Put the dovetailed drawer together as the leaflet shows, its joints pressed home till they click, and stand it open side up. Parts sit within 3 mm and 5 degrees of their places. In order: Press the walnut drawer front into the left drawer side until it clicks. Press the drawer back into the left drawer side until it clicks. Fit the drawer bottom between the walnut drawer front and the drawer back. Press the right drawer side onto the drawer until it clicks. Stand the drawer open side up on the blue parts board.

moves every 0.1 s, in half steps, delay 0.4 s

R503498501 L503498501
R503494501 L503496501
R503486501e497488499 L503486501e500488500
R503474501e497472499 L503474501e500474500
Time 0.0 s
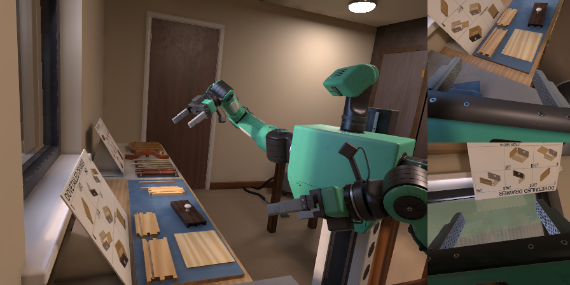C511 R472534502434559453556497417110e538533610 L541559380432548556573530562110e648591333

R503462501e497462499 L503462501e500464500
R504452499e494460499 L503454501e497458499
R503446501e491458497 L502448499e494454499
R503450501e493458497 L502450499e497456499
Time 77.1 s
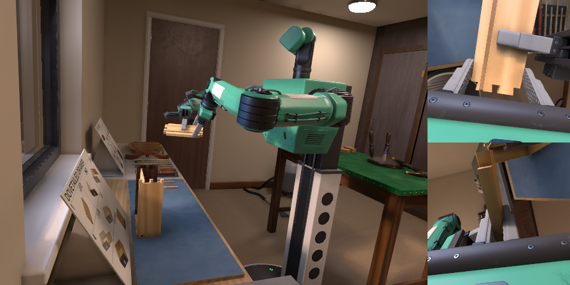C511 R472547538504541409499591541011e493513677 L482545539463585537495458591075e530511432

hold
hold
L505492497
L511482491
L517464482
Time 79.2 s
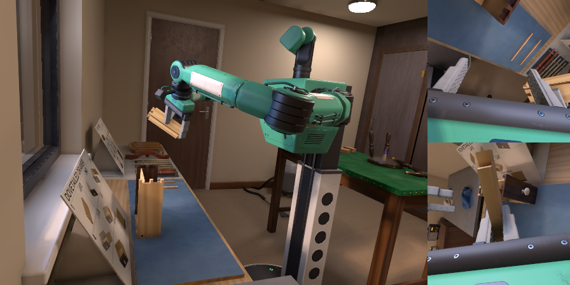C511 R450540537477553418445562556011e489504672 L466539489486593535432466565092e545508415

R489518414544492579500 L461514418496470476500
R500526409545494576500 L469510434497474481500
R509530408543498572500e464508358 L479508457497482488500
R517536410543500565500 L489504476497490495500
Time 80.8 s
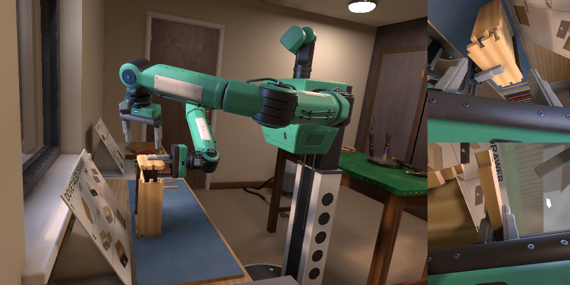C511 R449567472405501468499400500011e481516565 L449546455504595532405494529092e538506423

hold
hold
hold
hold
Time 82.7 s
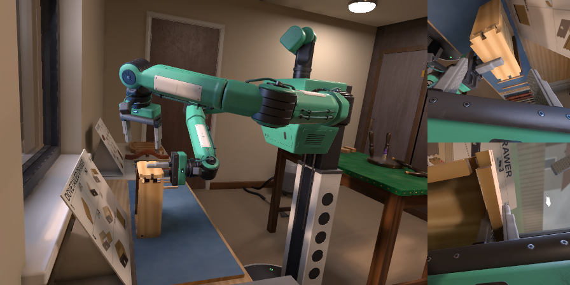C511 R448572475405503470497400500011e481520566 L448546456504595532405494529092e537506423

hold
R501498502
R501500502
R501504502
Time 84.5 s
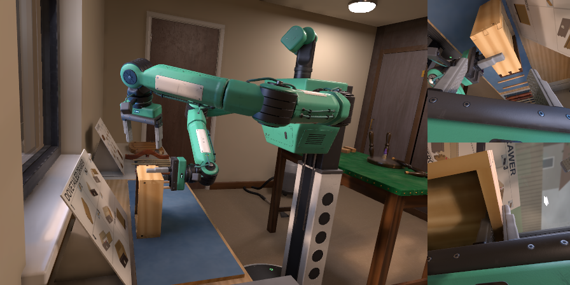C511 R447576475405501470499400500011e482524566 L449546456504595532405494529092e537506423

hold
R503492505
hold
hold
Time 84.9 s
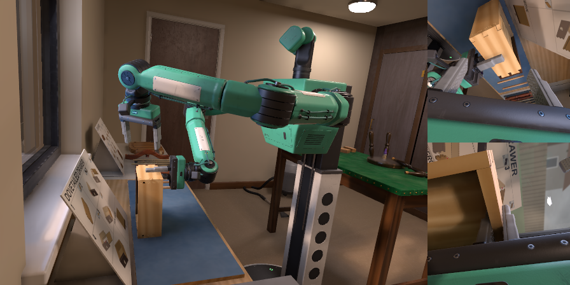C511 R447575474405504470496400499011e481521566 L448547456504595532405494529092e537506423

hold
hold
R502486499
R499478496
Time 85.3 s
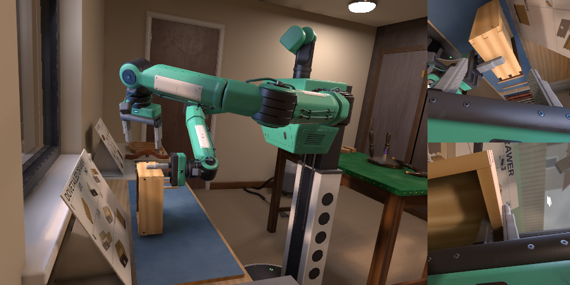C511 R447573475405504470496400499011e481520567 L449546456504595532405494529092e537506423

R495470496501500494500
R489468502505502485500
R480480520510502472500e480466535
R475500538514500460500e473464554
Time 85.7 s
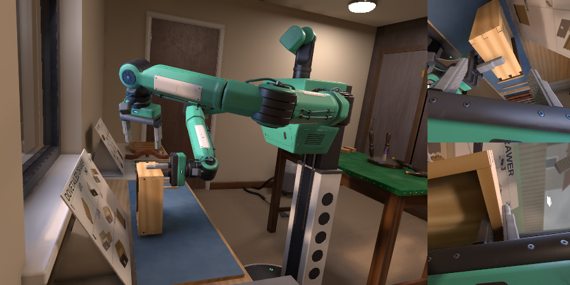C511 R447572474405504470496400499011e481519567 L448546456504595532405494529092e537506423

R474514544517500453500e475472557
R478522543516500449500e480480556
R483528540516500449500e483488547
R486534538516500449500e488496537
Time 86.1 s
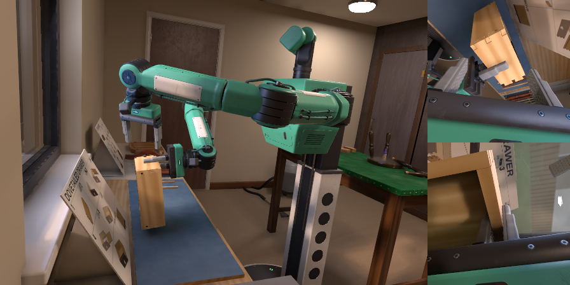C511 R445568475406517471483402495011e478514571 L449546456504595532405494529092e537506423

R488538537518500447500e492500532
R486538538517500446500
R490548540517500446500
R490554540515500447500
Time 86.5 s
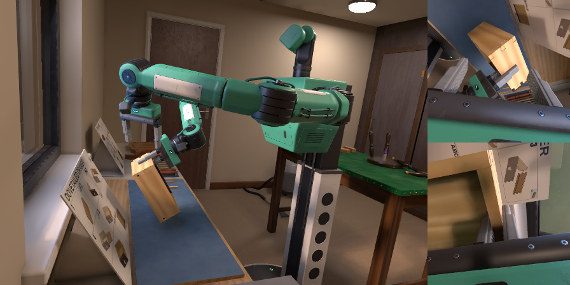C511 R439575485423560477443420482011e473509585 L449547456504595532405494529092e537507423

R487560542516500449500
R487568547516500449500
R488574544515500454500
R489578541514500460500
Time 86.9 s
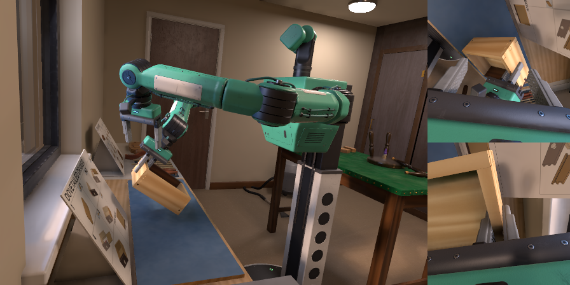C511 R436585493454588487416453473011e472513589 L449546456504595532405494529092e537505423

R494574530510500472500
R499564520506500484500
R500546512
R503528505502500496500e512518475
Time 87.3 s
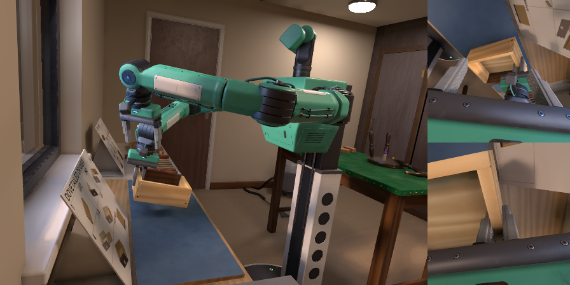C511 R433599501486599497406485470011e474522587 L448546456504595532405494529092e537505423

R503512505
R502500503
hold
R505496504
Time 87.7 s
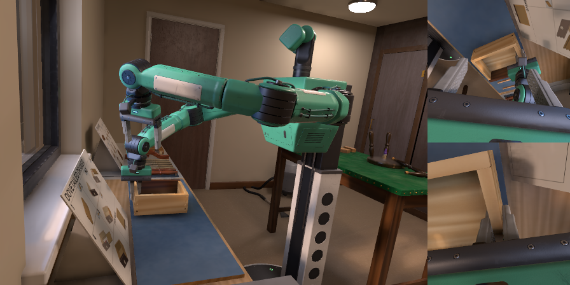C511 R432615505500600501405500469011e478532581 L448546456504595532405494529092e537506423

hold
R502496503502500496500
hold
hold
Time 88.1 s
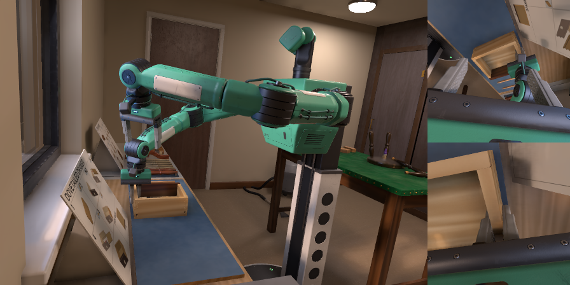C511 R431617505500600501405500469011e478533580 L448546456504595532405494529092e537506423

R505494504501500497500
R505492504
R505494504
R504498502
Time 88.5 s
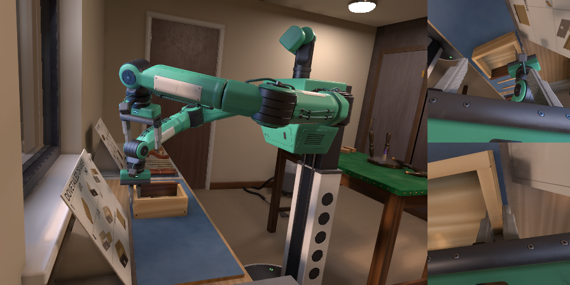C511 R431617505501600502405501469011e478533580 L448546456504595532405494529092e537506423

R502500503
hold
hold
hold
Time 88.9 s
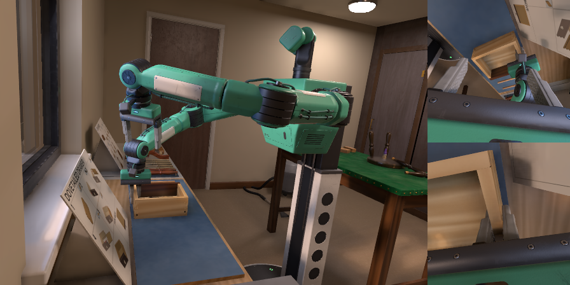C511 R432617505501600501405501469011e478533580 L448546456504595532405494529092e537506423

R503500505503500501525
hold
R503500505502500499500
R504498502
R504492502
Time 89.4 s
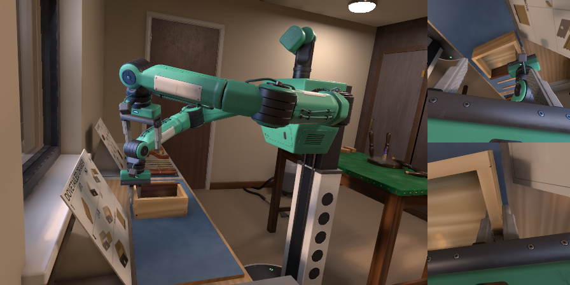C511 R431617505501600501405501469011e478533580 L449546456504595532405494529092e537506423

R502480503
R501462502
R501442502
R501426502
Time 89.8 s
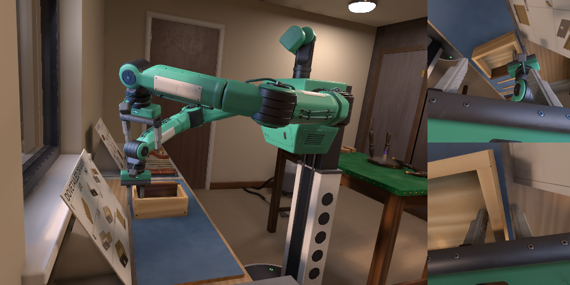C511 R432617505501600501405502469036e478533580 L448546456504595532405494529092e537506423

R499416503e488454508
R501416502e491452504
R501420502
R501436502
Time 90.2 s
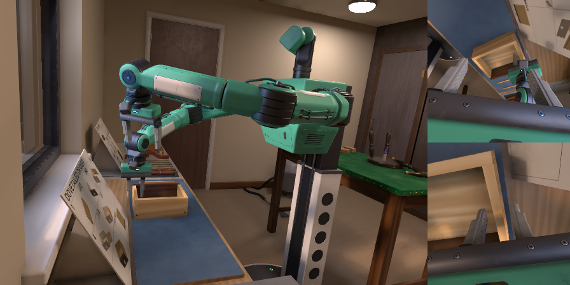C511 R432608505501600501405501469036e477529582 L448546456504595532405494529092e537506423

R501456502
R501476502
R501490502
hold
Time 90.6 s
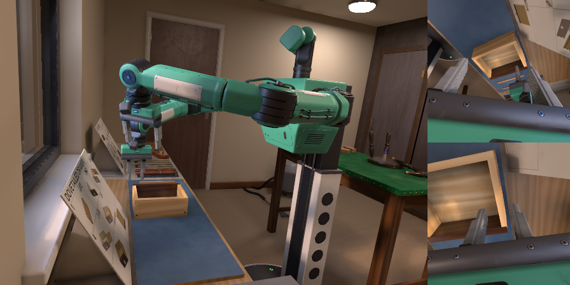C511 R431590505501600501405501469036e474519585 L449546456504595532405494529092e537506423

hold
hold
hold
hold
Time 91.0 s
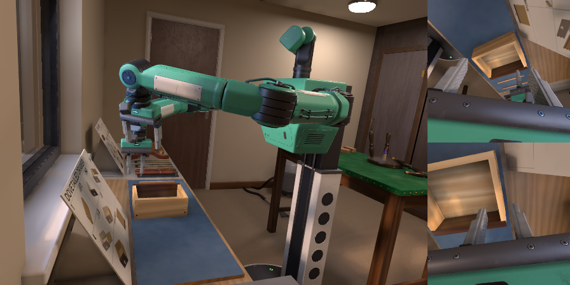C511 R431586505501600501405502469036e473516586 L448546456504595532405494529092e537506423

hold
hold
hold
hold
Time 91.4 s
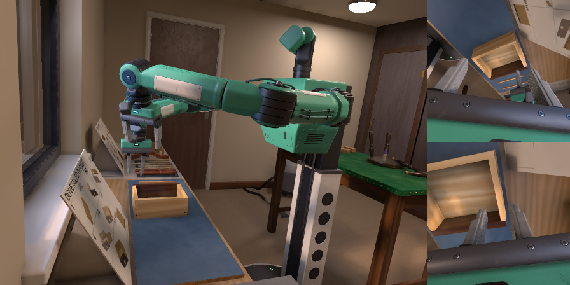C511 R431586505501600501405502469036e473516586 L448546456504595532405494529092e537506423

hold
hold
hold
hold
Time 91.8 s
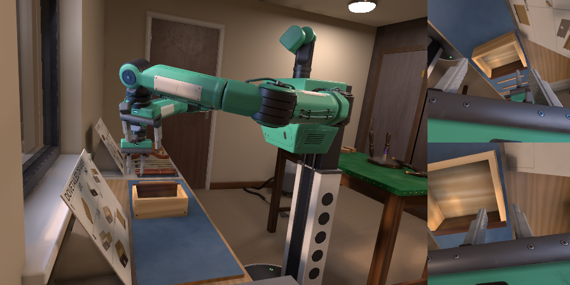C511 R431586505501600501405502469036e473516586 L448546456504595532405494529092e537506423

done
